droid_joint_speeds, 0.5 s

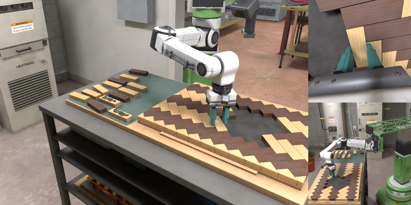R joints 34 100 -97 76 -79 86 26, 883 60 68, 0 0 -100, 25 -97 0, 34. Torso joints 325. Base. Camera 1833 -21 618, -88 -15 -45, -16 99 -2

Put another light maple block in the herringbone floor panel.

[0.04, 0.02, 0.02, 0.03, 0.01, 0.01, -0.02, 0.51, 0.000, 0.000, 0.000, 0.000]
